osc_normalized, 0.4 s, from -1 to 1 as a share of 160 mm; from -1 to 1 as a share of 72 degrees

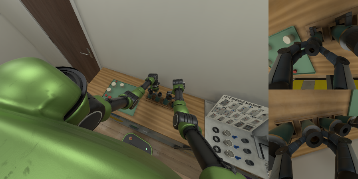R 659 -65 185, -2 25 -97, -9 96 25, 37, tips 0 -26 144, 12 27 146, -12 28 146. L 633 131 152, 6 17 -98, -28 -94 -18, 26, tips 0 22 144, 12 -21 146, -12 -20 146. Base. Head 31 58. Camera 95 36 1020, 46 27 -85, 51 -86 0

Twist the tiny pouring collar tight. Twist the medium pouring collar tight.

[-0.010, 0.003, -0.004, -0.002, 0.000, -0.609, 0.65, 0.000, 0.000, 0.000, 0.000, 0.000, 0.000, 0.000, 0.000, 0.000, -0.006, 0.014, -0.006, 0.001, -0.003, -0.660, 0.83, 0.000, 0.000, 0.000, 0.000, 0.000, 0.000, 0.000, 0.000, 0.000, 0.000, 0.000, 0.000, 0.000, 0.000]
